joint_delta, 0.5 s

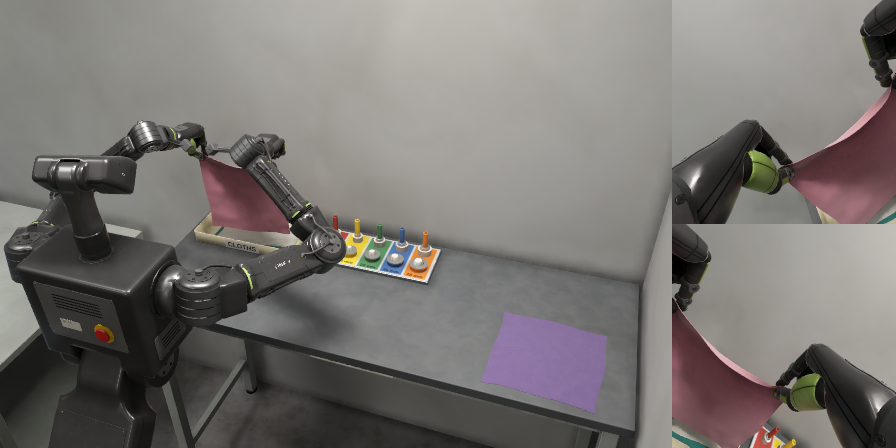R joints 78 32 -46 109 39 -91 45, 574 -115 303, 41 6 -91, 90 13 41, 0, tips 16 41 125, 17 53 126, 7 45 63, -10 43 56, -22 42 51. L joints 82 27 -52 107 37 -91 51, 577 86 302, 42 -6 -91, -90 12 -42, 0, tips 14 -36 124, 17 -47 124, 7 -45 63, -10 -43 56, -22 -42 51. Torso joints 391. Base. Camera -787 -870 1172, 76 32 -57, 36 -93 -5

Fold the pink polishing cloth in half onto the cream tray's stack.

R500497498495498502499500t501517494i502482493m500500500r499500500l500500500 L499501500497501503498500t502485495i503513493m500500500r500500500l500500500 B501502501
